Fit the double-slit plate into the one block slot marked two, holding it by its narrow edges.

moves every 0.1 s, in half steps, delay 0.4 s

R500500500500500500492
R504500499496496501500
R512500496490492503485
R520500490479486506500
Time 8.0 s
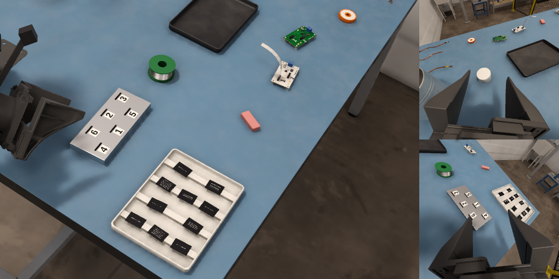C550 R469701427586549510538448424075 L546704582560546435421527445075

R529502488471480508492
R532504485466476509500
R534506486465474510491
R536506484463474511500
R537504486463474511492
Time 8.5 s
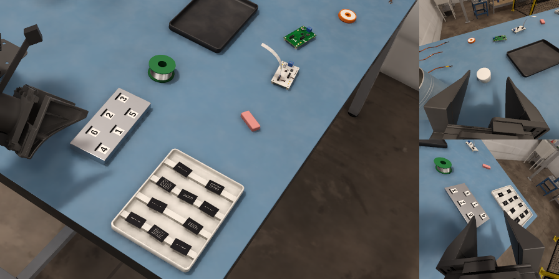C550 R472701427585552511544443431050 L546704582560546435421527445075

R537504486465474510500
R536506484465472510500
R536506484465474510500
R536506484463474511500
R539504485463474511500
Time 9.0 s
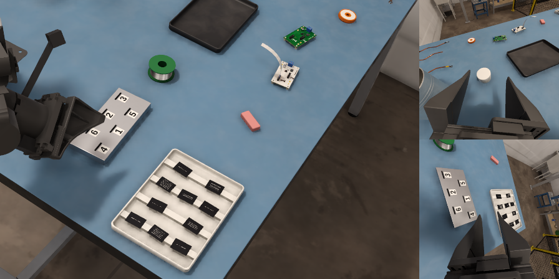C550 R480702424578561511560431459033 L546704582560546435421527445075

R538506483465474510500
R536506484465474510500
R536508484465474510500
R539506485462474510500
R538508483463474508500
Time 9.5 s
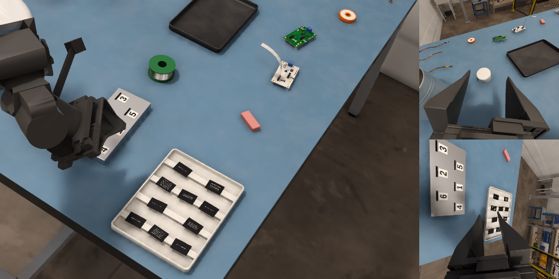C550 R489703420571570508570429493033 L546704582560546435421527445075

R536508484465474510500
R536510484465474510500
R536508484463474511500
R536510484463474511500
R536510484465474510500
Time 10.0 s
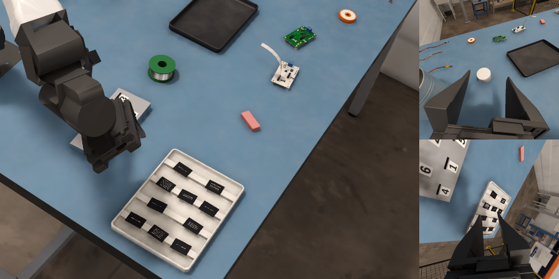C550 R497704417565576501573437528033 L546704582560546435421527445075

R534510486463474508500
R532510485463476508500
R532512485463476508500
R532512485465474510500
R532514485465474510500
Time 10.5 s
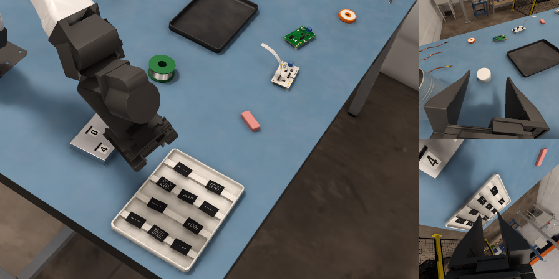C550 R505707414560580492568455558033 L546704582560546435421527445075

R527512486466476509500
R524510489468478508500
R520508490474484505500
R515508493481488505500
R508510497488492504500
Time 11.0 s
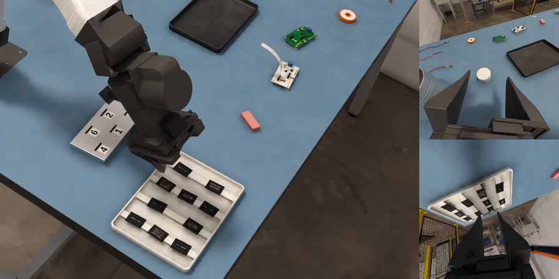C550 R512710411557580480556480580033 L546704582560546435421527445075

R504510499492494503500
R503510500497496502500
hold
R500506500
hold
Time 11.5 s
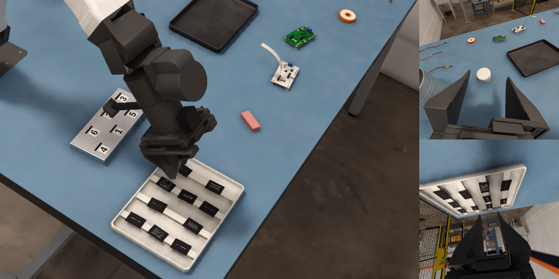C550 R516711409557578473548496588033 L546704582560546435421527445075

hold
R509524495
R517542489
R521554488500498503500
R520554490
R517546492500500503500
R514534492
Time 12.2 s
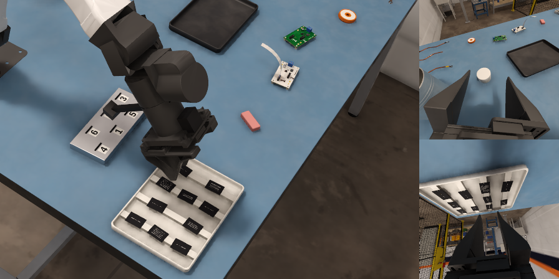C550 R516712409557578473547497588033 L546704582560546435421527445075

R511522494
R508514497
hold
hold
hold
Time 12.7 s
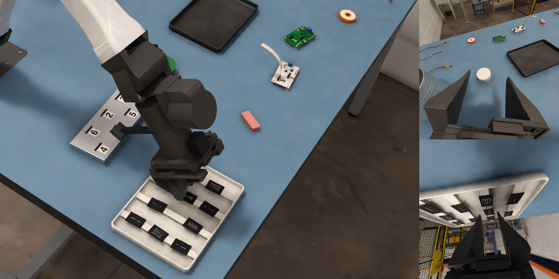C550 R520723407556579473547497588033 L546704582560546435421527445075

R504504499500500500494
hold
hold
hold
hold
hold
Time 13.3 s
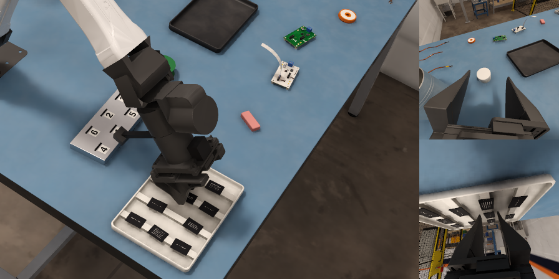C550 R521724406556579473547497588033 L546704582560546435421527445075

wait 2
R504498499
R506498498499500498497
hold
R504500499500500500497
hold
R503500500498500501497
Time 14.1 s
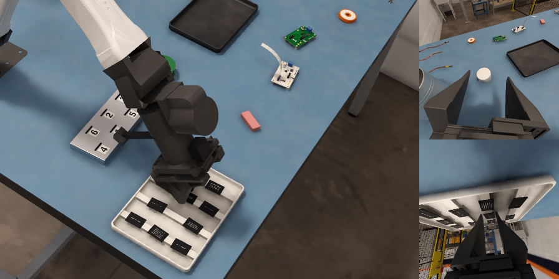C550 R521724406556579473546497588027 L546704582560546435421527445075

R503500500
hold
hold
hold
R500488500501500502496
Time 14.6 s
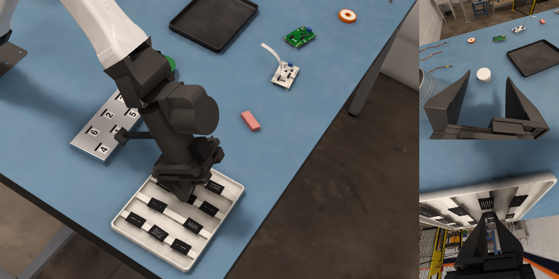C550 R521724406556579473546497589020 L546704582560546435421527445075

R498476504505500506509
R493466513510498515500
R482460519513498523500
R472460532516498530500
R461466544520498535500
R451476554521498537500
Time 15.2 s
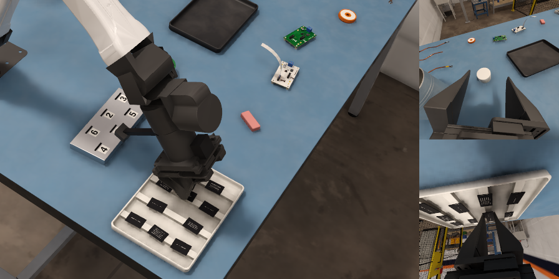C550 R521722407553581475546497589019 L546704582560546435421527445075

R443482563521498537509
R438486569521498537500
R436490573521498537500
R433496576521498537500
R433502576520498538500
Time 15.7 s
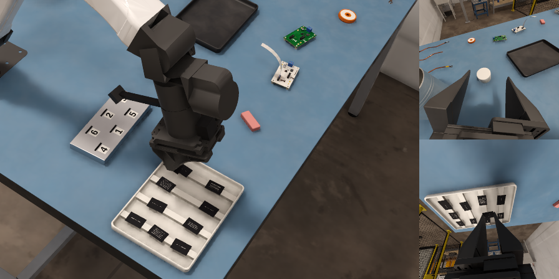C550 R513714416532594488546496589020 L546704582560546435421527445075

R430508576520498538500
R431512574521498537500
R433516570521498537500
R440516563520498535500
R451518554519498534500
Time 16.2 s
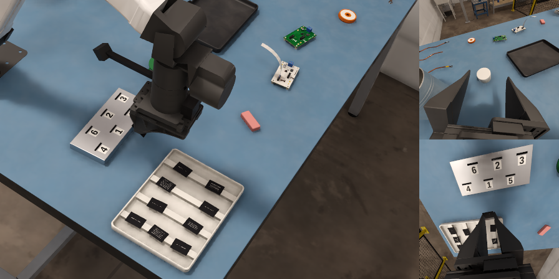C550 R497712433503600505546495589020 L546704582560546435421527445075

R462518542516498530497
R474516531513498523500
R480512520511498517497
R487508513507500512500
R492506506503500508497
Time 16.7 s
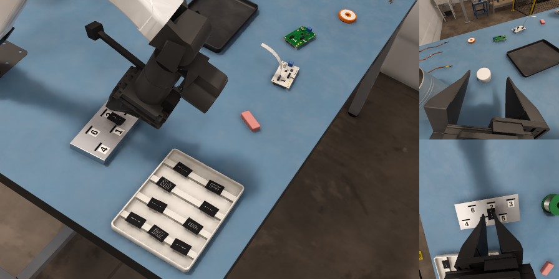C550 R484716447475595520546494589018 L546704582560546435421527445075

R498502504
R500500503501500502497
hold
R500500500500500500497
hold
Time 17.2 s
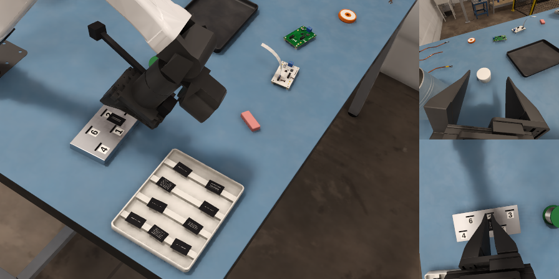C550 R480718450466591524545494589009 L546704582560546435421527445075

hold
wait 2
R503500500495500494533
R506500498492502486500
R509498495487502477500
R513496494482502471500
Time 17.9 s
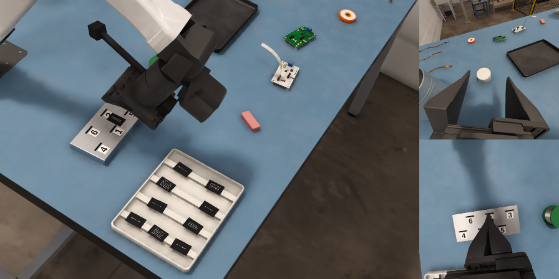C550 R480718450466591524545493589000 L546704582560546435421527445075

R514496492478504466500
R515498490478504466500
R514500492478504466500
R514502492480504465500
R512502493480504465500
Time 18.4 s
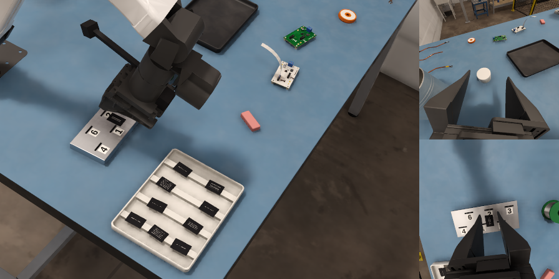C550 R482717449480597516546494589033 L546704582560546435421527445075

R512504493480504468500
R509504493482502471500
R508506494483502475500
R505504496487502480500
R504504499490502485500
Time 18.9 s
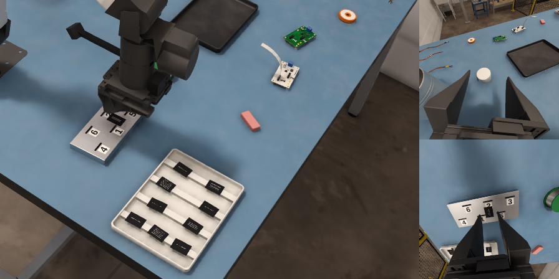C550 R485718448508600501547496588033 L546704582560546435421527445075

R503502498494502489500
hold
R502500499498500497500
R501500502
hold
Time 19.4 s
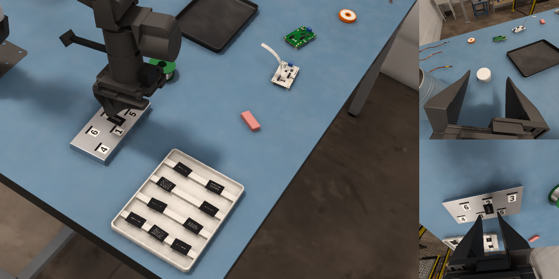C550 R487719447524596490548497588033 L546704582560546435421527445075

hold
hold
R502506499
R502514499498502497500
R503520500
R503522500
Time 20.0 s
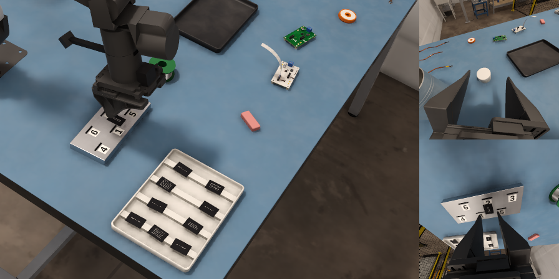C550 R487719447526596489548497588033 L546704582560546435421527445075

R504518499
R502514499
R499512498
hold
hold
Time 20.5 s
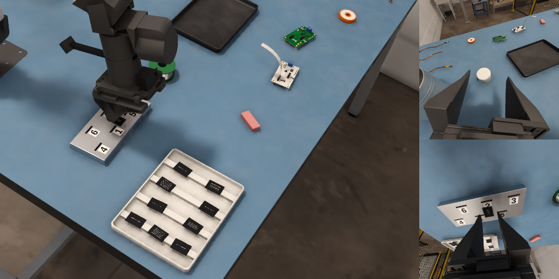C550 R488722446527596488549497587033 L546704582560546435421527445075

hold
R498504501498500501495
hold
hold
R500504500
R500504500500500500500
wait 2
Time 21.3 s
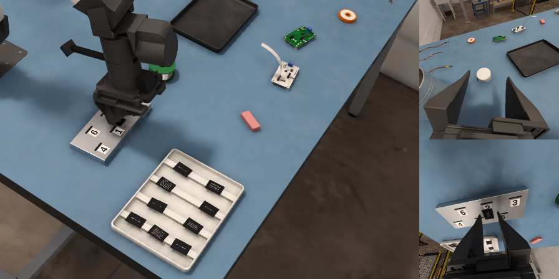C550 R488724446527595488549497587033 L546704582560546435421527445075

hold
R498504497
R498506497
R498508497500502500500
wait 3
R499508498500500500497
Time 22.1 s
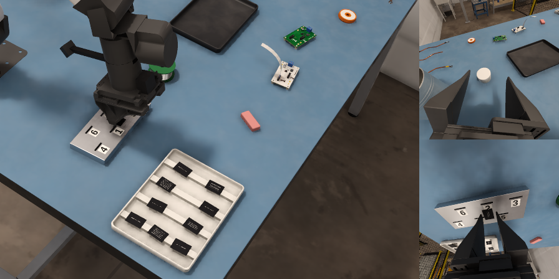C550 R488724446528595488549497587028 L546704582560546435421527445075

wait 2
R498508497501500502497
hold
R499508498498500501497
hold
R496508498500502503497
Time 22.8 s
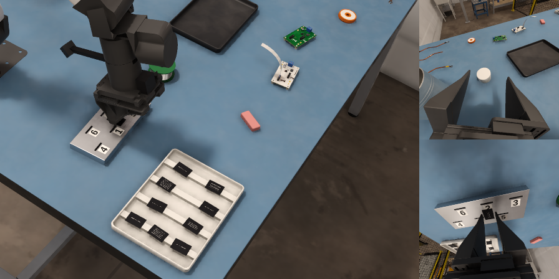C550 R488724446528595488549497587022 L546704582560546435421527445075

hold
R497508502501500502500
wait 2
R499496498
R504484492
R520472474
R541466452
R558468431499498498500
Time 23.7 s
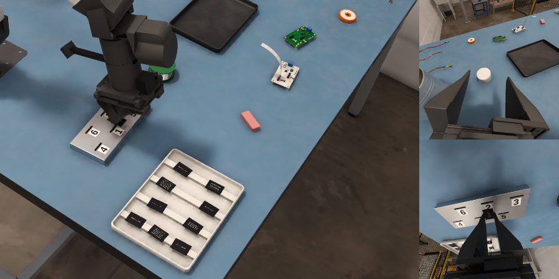C550 R488724446528595488549497587019 L546704582560546435421527445075

R567478420
R570490414
R571500416
R571508416
R570512417
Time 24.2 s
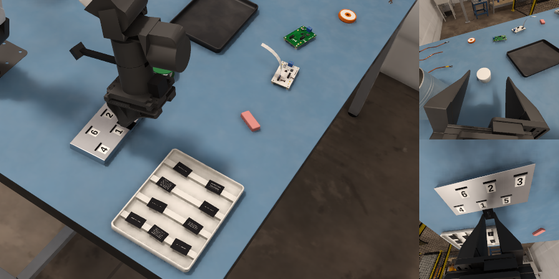C550 R494718438528595488549497587019 L546704582560546435421527445075

R562516423
R552516434500498500500
R539518449
R527516463
R517512476
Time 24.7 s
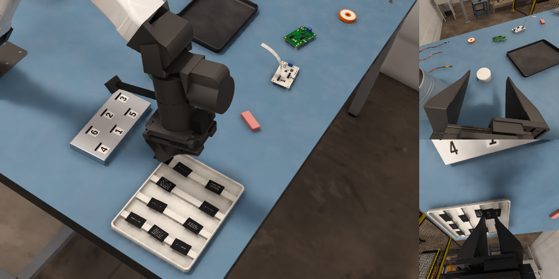C550 R511718418528595487549497587019 L546704582560546435421527445075

R510508487
R505506493
R502504496
hold
hold
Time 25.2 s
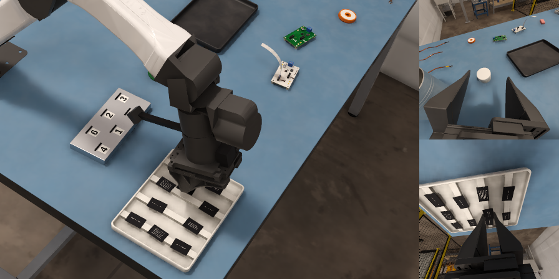C550 R521721407529595487548498588019 L546704582560546435421527445075

hold
R499510498
R499516496
R500520497
R499520498
R497518500
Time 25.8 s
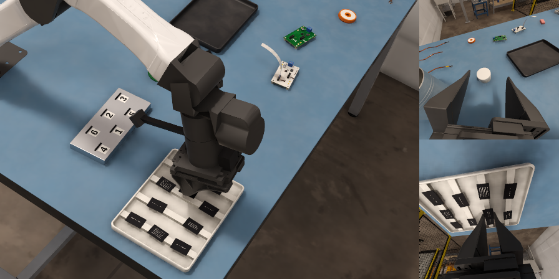C550 R521721406529595487548498588019 L546704582560546435421527445075

R498514501
hold
R499508498
hold
hold
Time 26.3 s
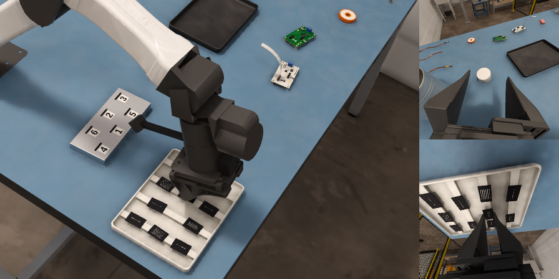C550 R521724406529595487548498588019 L546704582560546435421527445075

hold
R500510500
R500512500
hold
R498510501
hold
R498510501501500502508
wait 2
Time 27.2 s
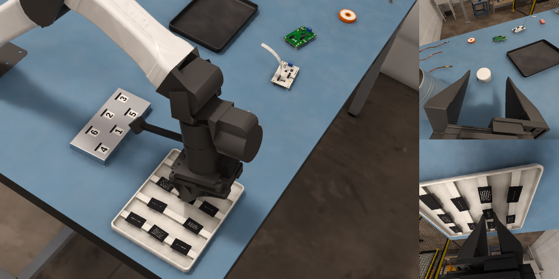C550 R521725405529595487548498588019 L546704582560546435421527445075

hold
R498508501500500500500
R498506501495500491500
R497502500491500482500
R498494501487498474500
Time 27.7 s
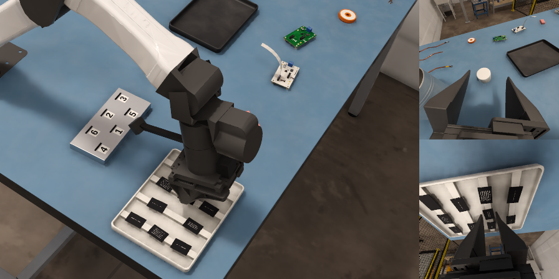C550 R521725406529595487548498588027 L546704582560546435421527445075

R500490500485498471500
R500490500484500470500
R498490501485500471500
R498490501487500477500
R500492500492500483500
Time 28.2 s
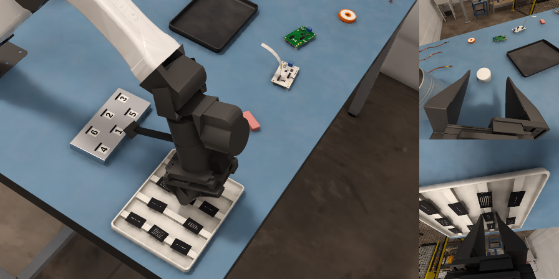C550 R521726406540590482547497588027 L546704582560546435421527445075

hold
hold
hold
hold
hold
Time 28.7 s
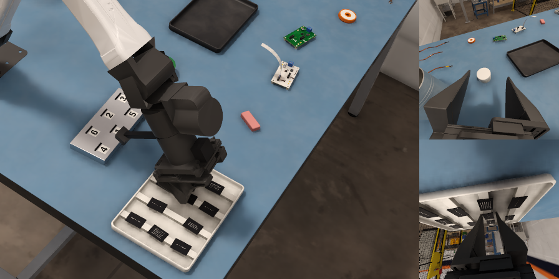C550 R521725406555579473547498588027 L546704582560546435421527445075

hold
R500492500500500497497
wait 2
R499496498499500498497
hold
R500496500500500500497
hold
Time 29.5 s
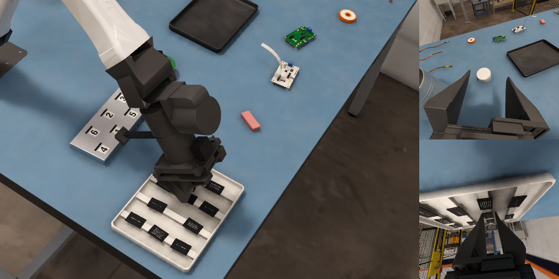C550 R521724406555579474546497589024 L546704582560546435421527445075

hold
hold
hold
R499482498500502500496
R497470502504500505509
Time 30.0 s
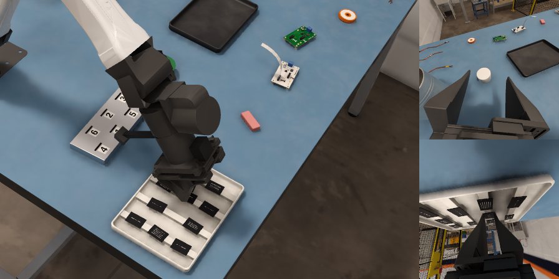C550 R521724406555579474546497589020 L546704582560546435421527445075

R491460507508500514500
R482454516513500523500
R472456529515500529500
R461466544519498534500
R449476558521498537500
R442482566522498538509
R438488569521498537500
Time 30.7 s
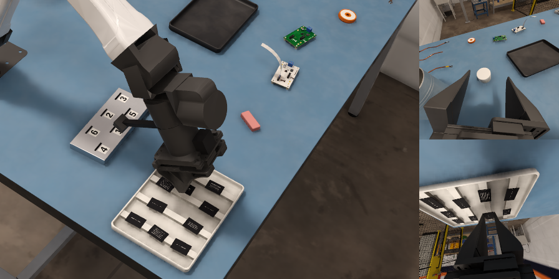C550 R519718408548585478546497588020 L546704582560546435421527445075

R434492572521498537500
R433498576521498537500
R429502578520498535500
R430508576520498535500
R430512573521498537500
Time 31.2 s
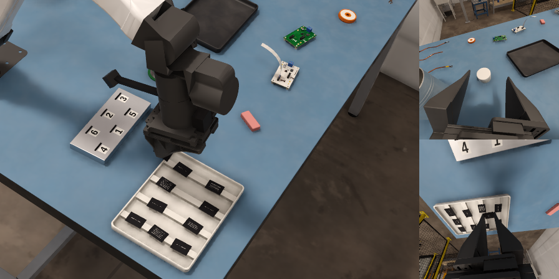C550 R508712421523597493546496589020 L546704582560546435421527445075

R438512569520498535500
R444516565520496535500
R452520556519498534500
R461520544516498530500
R472516529513500523500
